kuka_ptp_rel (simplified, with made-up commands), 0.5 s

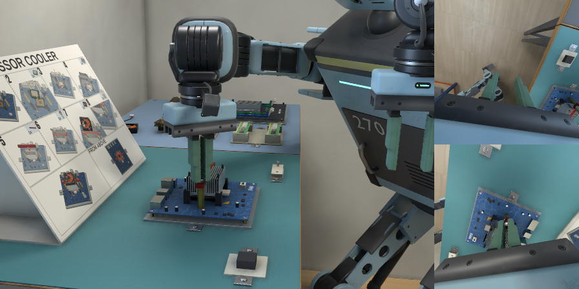R joints 131 -5 -85 54 93 -96 -30, 592 57 77, 0 2 -100, 100 -1 0, 7. L joints 144 68 -83 123 111 -106 113, 400 314 148, 0 0 -100, 81 -59 0, 34. Torso joints 291. Base. Camera 911 748 348, -43 -86 -28, -89 45 1

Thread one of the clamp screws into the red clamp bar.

R: PTP_REL {A1 -0.46, A2 -0.67, A3 0.11, A4 -0.97, A5 -0.48, A6 -0.36, A7 62.48}
R: GRIP(0.2)
L: PTP_REL {A1 -0.26, A2 0.03, A3 -0.18, A4 0.05, A5 -0.24, A6 0.22, A7 -0.07}
SET_torso({t1 1.9})
